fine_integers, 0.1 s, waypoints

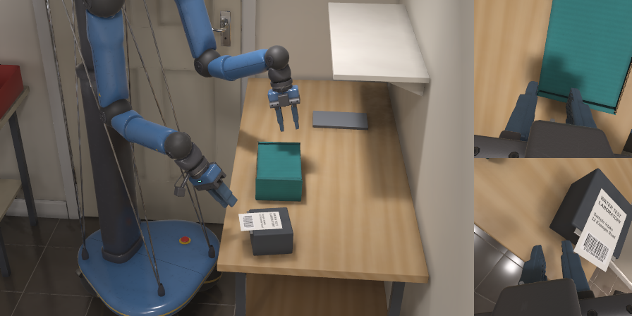R 497 -305 95, 59 18 -79, 80 -28 53, 22. L 540 60 162, 27 -12 -96, -91 -36 -21, 37. Base. Camera 1170 -1711 1241, -35 76 -54, 91 42 0
49676,-30474,9520,21627,17191,8846,2233,53956,6032,16196,-25071,17421,-4460,3688,0,0,0

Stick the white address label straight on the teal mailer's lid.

50437,-31822,9524,19236,18072,8693,2232,54035,5998,16123,-25084,17404,-4458,954,-8,-33,-2
